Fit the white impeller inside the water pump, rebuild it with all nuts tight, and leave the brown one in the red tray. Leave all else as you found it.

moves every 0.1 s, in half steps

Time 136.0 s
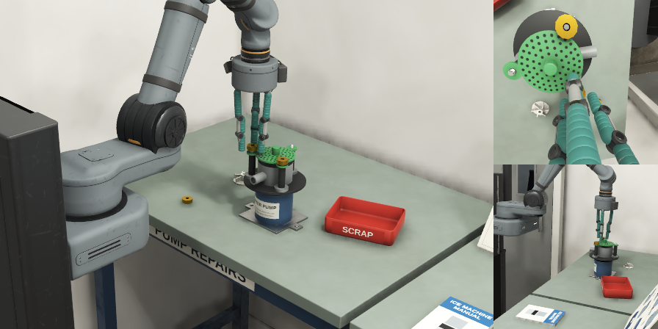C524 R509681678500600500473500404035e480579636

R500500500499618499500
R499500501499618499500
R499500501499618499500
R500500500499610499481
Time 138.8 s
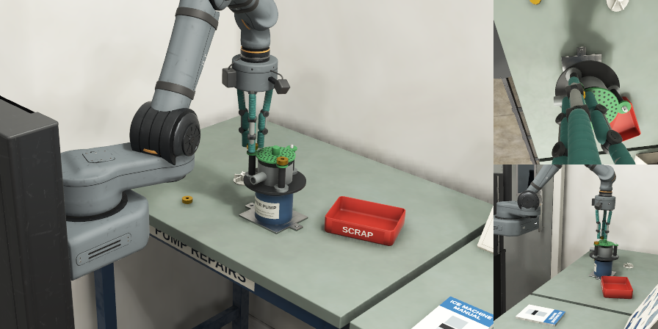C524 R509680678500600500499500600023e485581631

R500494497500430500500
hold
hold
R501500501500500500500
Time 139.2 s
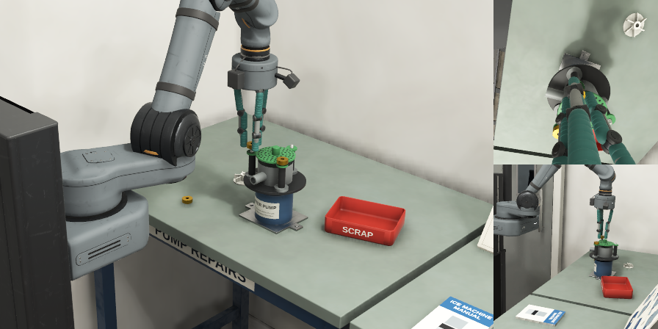C524 R509679678500600500469500595023e485581631

hold
hold
R499474501
R497452500500508500500
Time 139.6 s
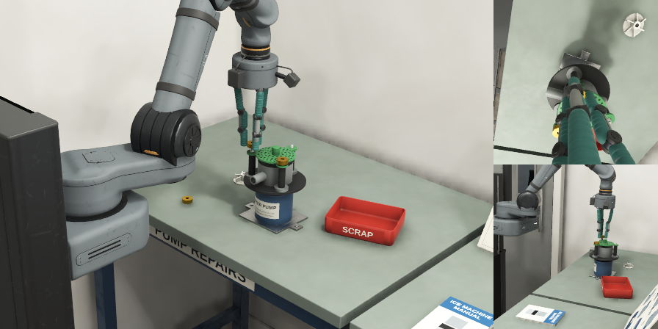C524 R509677678500600500468500595023e485581630

R493466493500544500500
R487496485499584501500
R479518478497602500500
R473532473497604500500
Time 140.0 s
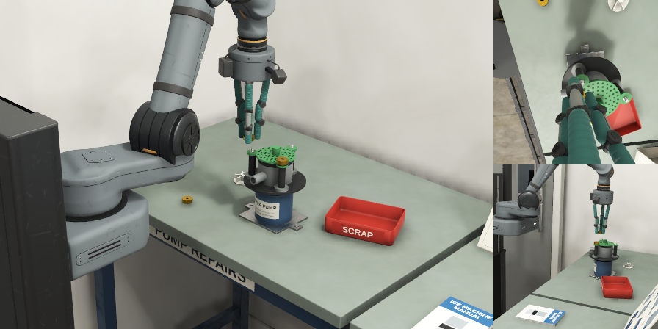C524 R506675675500600500520500598023e482578627

R467542467499604499500
R465548465500604500500
R466552466500606500500
R470554467500606500500
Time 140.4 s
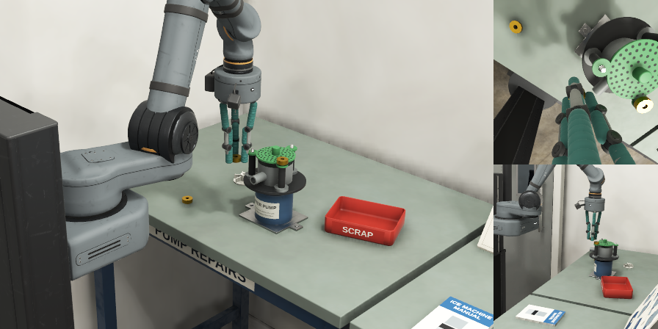C524 R499685668500600500584500554023e479576626

R472558469499606499500
R470560470499606499500
R473560473500604500500
R476562476500606500500
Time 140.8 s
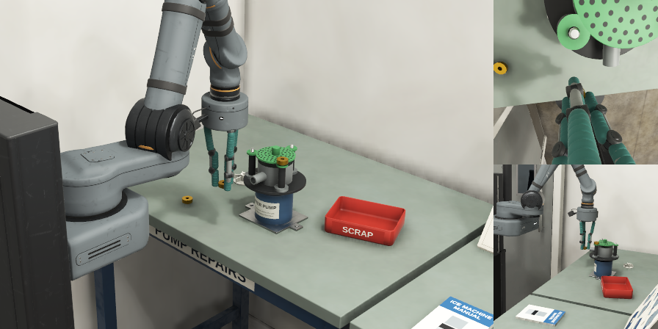C524 R493698662500600500598500479023e478577631

R481566480500608500500
R485566484500608500500
R491560489499606499500
R494554495499598499500
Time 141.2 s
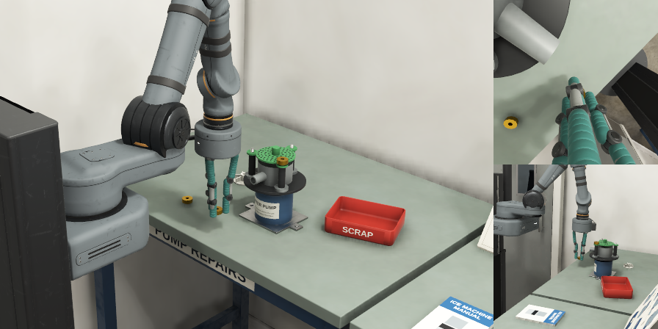C524 R489713658500600499553500415023e481583642

R497554497501562499500e523540537
R499550499501522499500e522542526
R501530499e513526512
hold
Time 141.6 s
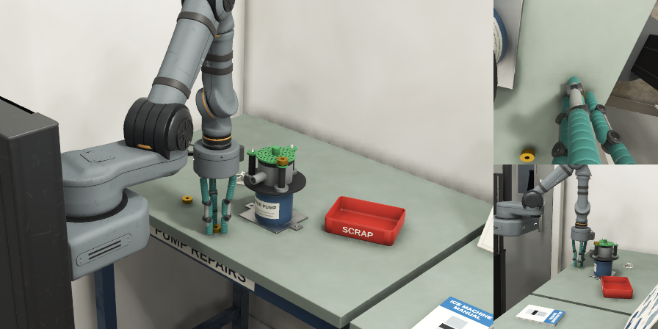C524 R489722658500600500527500404024e485591649

hold
R500502500500500500512
hold
hold
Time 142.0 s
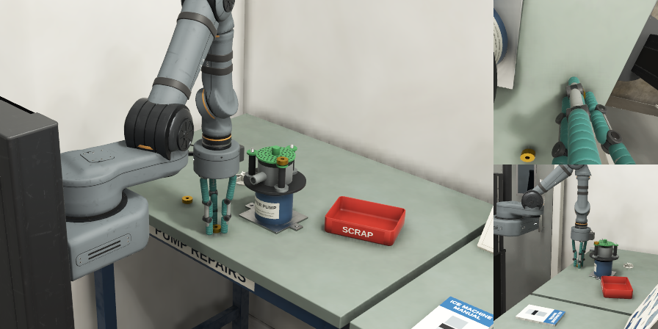C524 R489722658500600500527500404023e485591649

hold
hold
hold
hold
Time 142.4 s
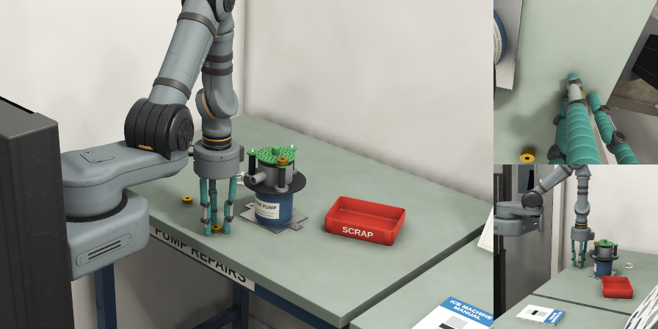C524 R489723658500600500527500404035e485591649

hold
R500496503
R500468503
R500436500500506500500e479452440
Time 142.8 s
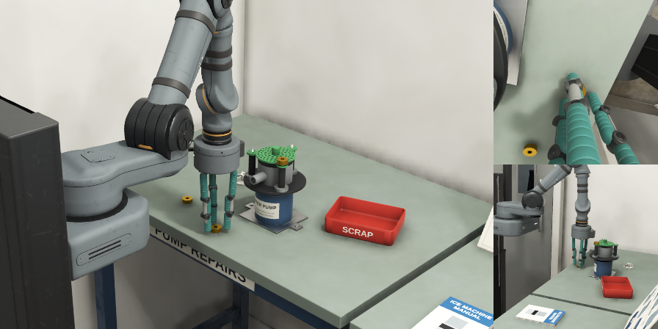C524 R489718658500600500527500404036e484589647

R501418499500544500500
R508410500500584500500
R520404505500602500500
R530402506497604500500
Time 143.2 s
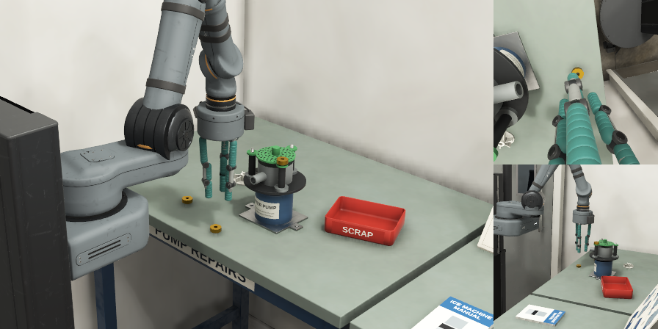C524 R492698659500600501467501405036e478577630

R544404505497606500500
R561408507500606500500
R575420510500606500500
R585432511497606500500
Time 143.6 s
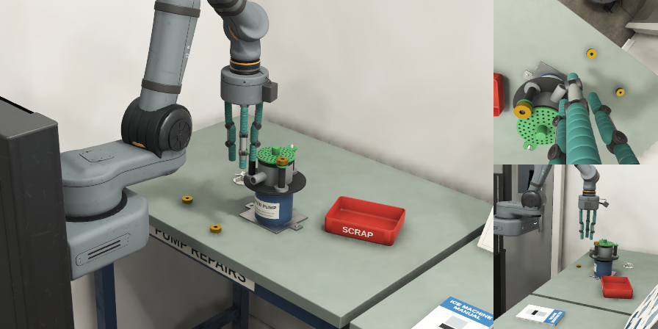C524 R506679660500600501410500457036e476573621

R592448512497606500500
R592464512499606499500
R575486510499606499500
R554506506499598499500
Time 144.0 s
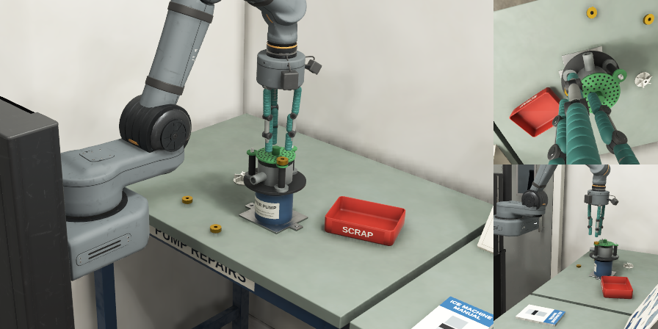C524 R523673662500600500406500534036e483576625

R527526503499560499500
R508538500501522499500
R500538500501504499500
R500530500
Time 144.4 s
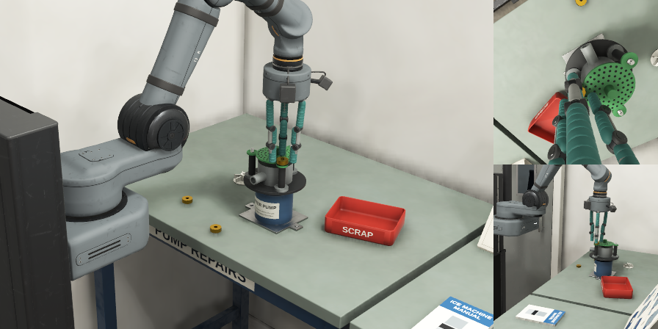C524 R525680662500600500414500551036e487578628

R500516500
hold
hold
R500500500
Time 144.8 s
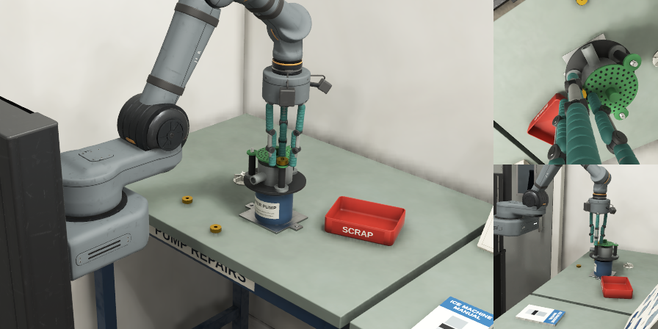C524 R525681662500600500414500550036e487579629

R500500500500500500480
hold
R500500500
hold
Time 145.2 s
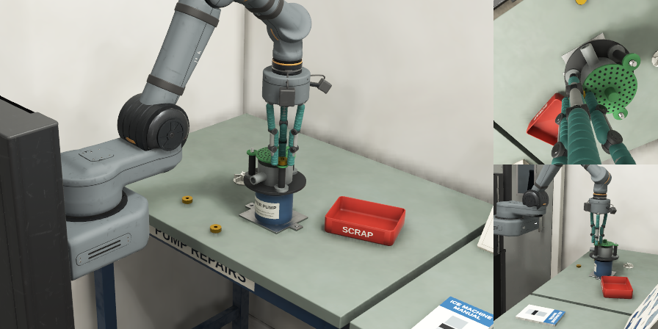C524 R525682662500600500414500550025e487579629

hold
hold
hold
hold
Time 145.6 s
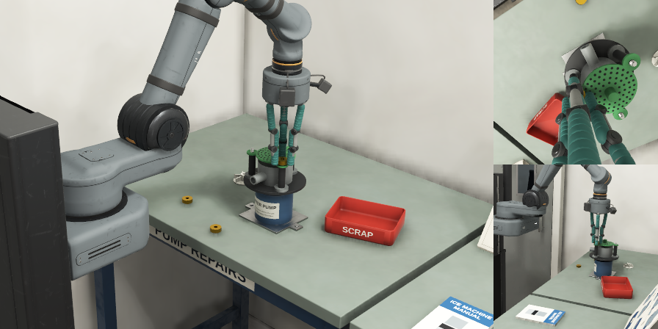C524 R525682662500600500414500550024e487579629

R500500497500492500500
R500500497500450500500
R500500497500404500500
R500500497500384500500
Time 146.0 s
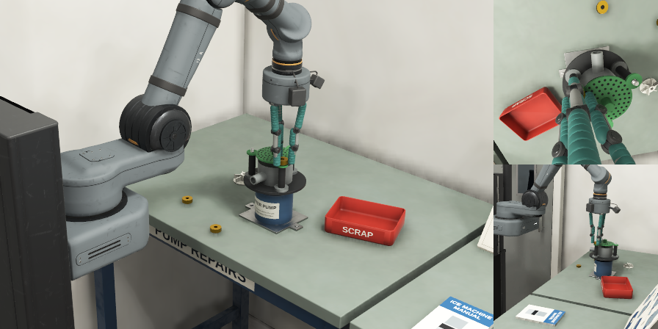C524 R525682663500600500400500505024e488579628

R500500497500378500500
R500500497500380500500
R501500499501380501500
R501500499501380501490
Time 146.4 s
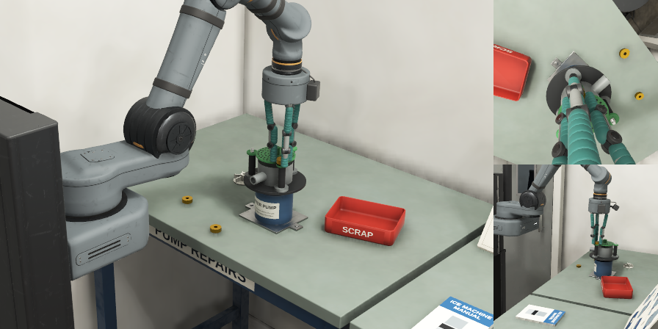C524 R525681662500600500434500425024e489579626

R501500499501380501500
R501500499501380501500
R501500499501378501500
R501500499501380501500
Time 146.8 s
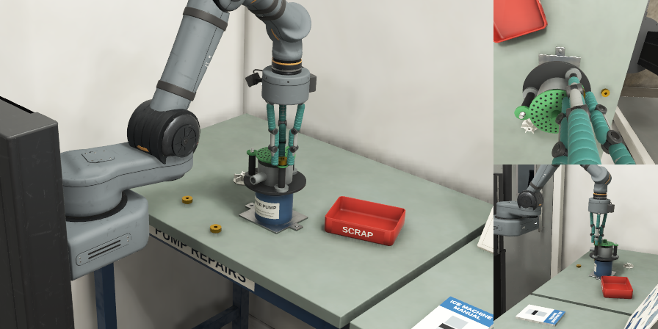C524 R525681662500600500518499402023e491579625

R501500499501380501500
R501500499501382501500
R500500500501382501500
R500500500501380501500
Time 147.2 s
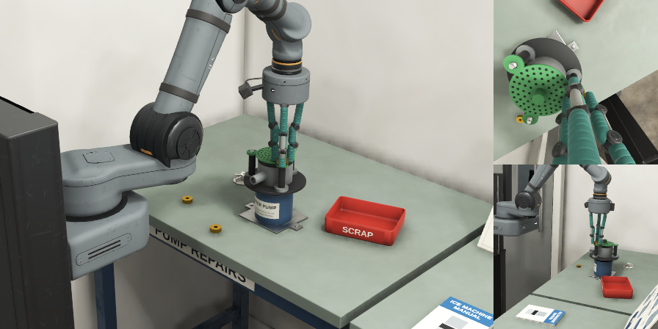C524 R525681662500600500588499452023e492580623

R500500500501382501500
R500500500501380501500
R500500500501380501500
R499500499501380501500
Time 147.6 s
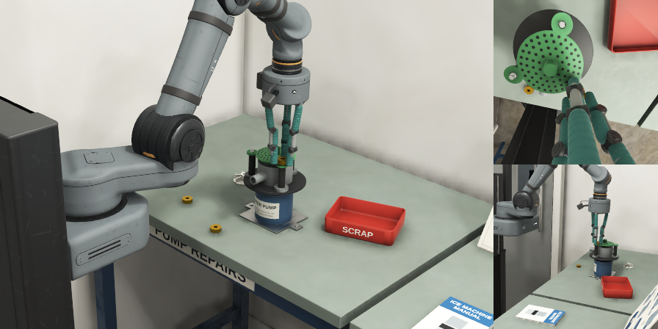C524 R526681662500600500592500540023e493581622

R499500499501382501500
R499500499501382501500
R499500499501380501500
R499500499501382501500
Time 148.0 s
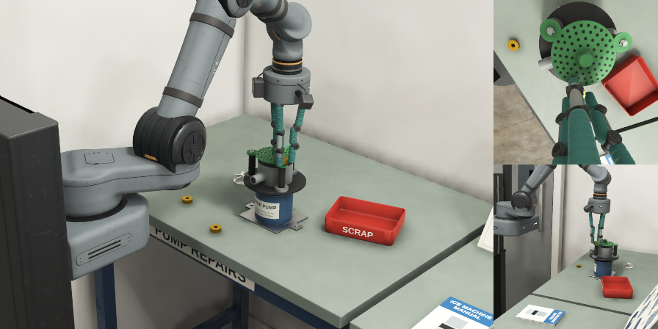C524 R526681662500600500526500596023e494581621

R499500499500388500500
R499500499500430500500
R499500499500476500500
hold
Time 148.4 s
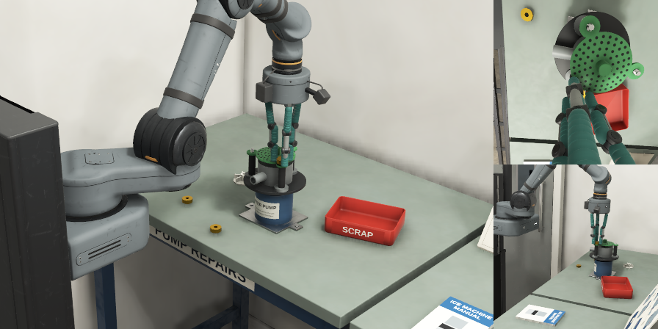C524 R526681663501600500484500599023e494582620

hold
R499500499500502500511
R499500499500510500500
R499500499500552500500
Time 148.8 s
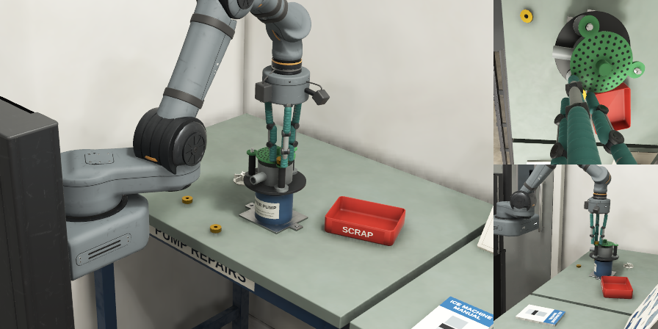C524 R525681662500600500492500600032e494582620

R500500500500596500500
R500500500500616500500
R500500500500618500500e501500499
R500500500500618500500
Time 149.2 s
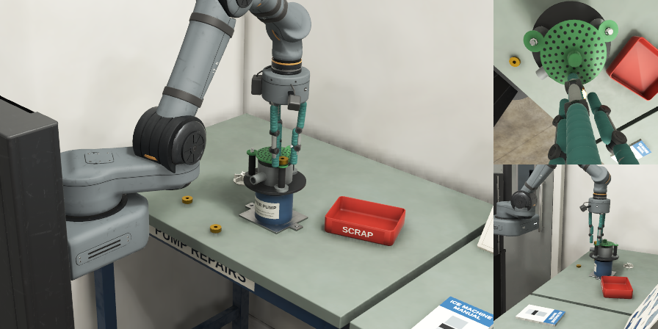C524 R525681662500600500570500572035e494581620

R501500499500618500500
R500500500499620501500
R499500501499618501500
R500500500499620499500
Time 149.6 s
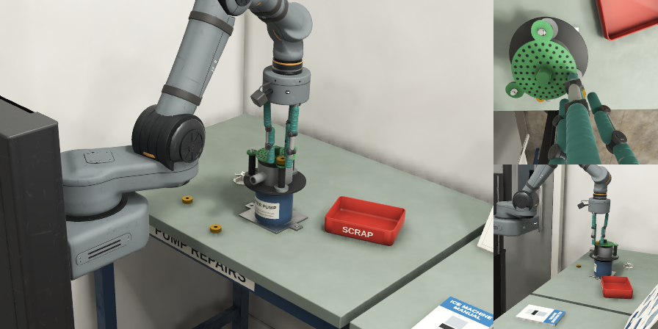C524 R525681662500600500600500490035e493581621

R500500500499620499500
R500500500500620500500
R500500500500618500500
R500500500499618499500
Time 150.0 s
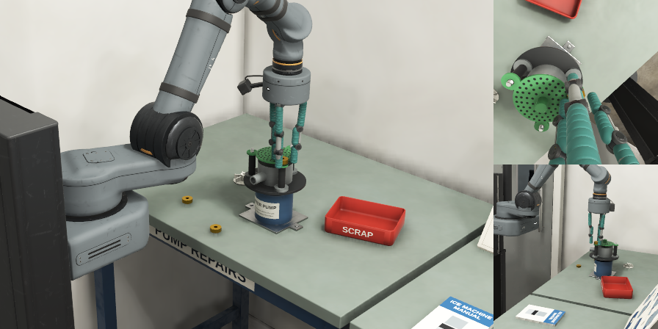C524 R525681662500600500554500416035e492580623

R500500500499618499500
R500500500500618500500
R500500500500618500500
R500500500499620499500
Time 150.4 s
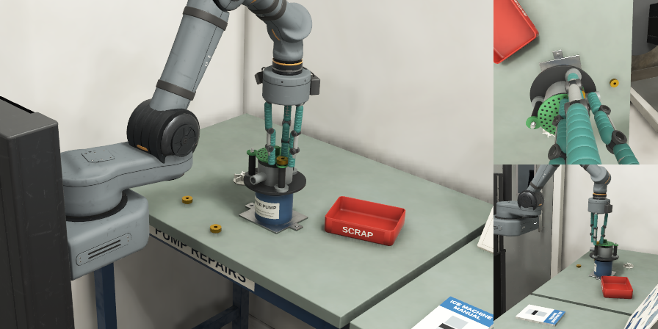C524 R525681662500600500468500405035e491579625

R499500501499620499500
R499500501500620500500
R500500500500620500500
R501500499497618500500
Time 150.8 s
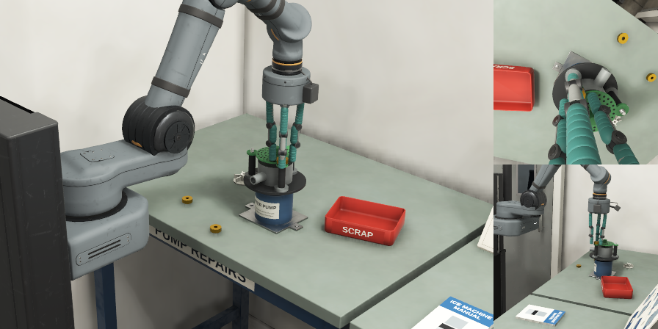C524 R525681662500600500406500467035e489578627

R500500500497618500500
R500500500499616499500e494500503
R500500500499610499481
R501498499500568500500
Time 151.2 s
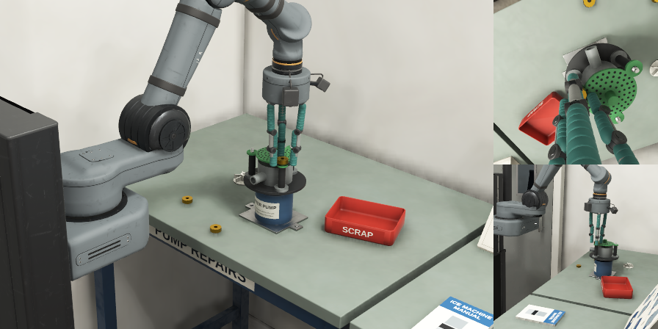C524 R525681662500600500411500546033e488579628

R499500501500516500500
R499500501500454500500
R500500500500404500500
R501500499500384500500
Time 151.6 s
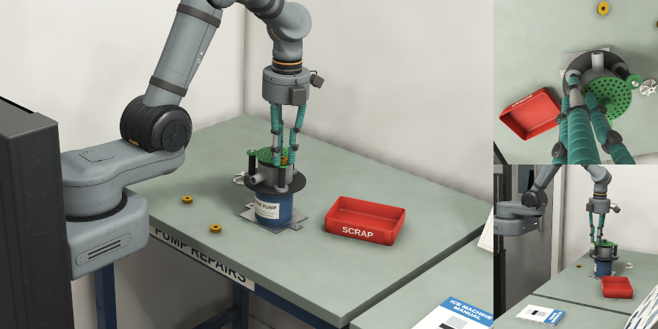C524 R525681662500600500400500505024e488579628

R501500499500380500500
R501500499501380501500
R500500500501382501500
R500500500501382501500
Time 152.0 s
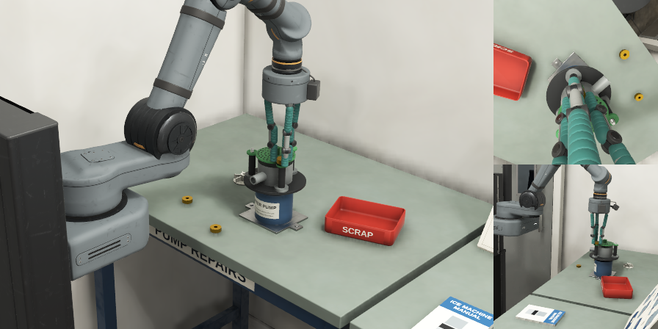C524 R525681662500600499434500425024e489579626

R500500500501382501500
R500500500501380501500
R500500500501380501500
R500500500501380501500
